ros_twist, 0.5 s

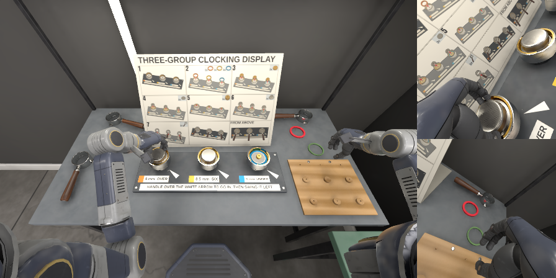R 454 -461 121, -1 0 -100, 98 -17 -1, 26, tips 15 26 125, 24 68 126, 6 67 126, -10 40 66, -21 39 60. L 473 198 74, 0 0 -100, -87 50 0, 55, tips 14 -11 125, 24 -81 125, 6 -81 125, -10 -43 56, -22 -42 51. Base. Head 0 53. Camera 107 -1 658, 60 0 -80, 0 -100 0

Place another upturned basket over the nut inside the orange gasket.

right_twist: {linear: {x: 0.000, y: 0.000, z: 0.000}, angular: {x: 0.00, y: 0.00, z: 0.00}}
right_gripper: {position: 0.026}
right_thumb: {thumb_x: 0.000, thumb_y: 0.000, thumb_z: 0.000}
right_index: {index_x: 0.000, index_y: 0.000, index_z: 0.000}
right_middle: {middle_x: 0.000, middle_y: 0.000, middle_z: 0.000}
right_ring: {ring_x: 0.000, ring_y: 0.000, ring_z: 0.000}
right_little: {little_x: 0.000, little_y: 0.000, little_z: 0.000}
left_twist: {linear: {x: 0.000, y: 0.000, z: 0.007}, angular: {x: 0.00, y: 0.00, z: 0.00}}
left_gripper: {position: 0.063}
left_thumb: {thumb_x: -0.001, thumb_y: 0.032, thumb_z: 0.002}
left_index: {index_x: 0.002, index_y: -0.020, index_z: 0.001}
left_middle: {middle_x: 0.000, middle_y: -0.019, middle_z: 0.002}
left_ring: {ring_x: 0.000, ring_y: 0.000, ring_z: 0.000}
left_little: {little_x: 0.000, little_y: 0.000, little_z: 0.000}
cmd_vel: {linear: {x: 0.000, y: 0.000}, angular: {z: 0.000}}
head: {pan: 0.00, tilt: 0.00}
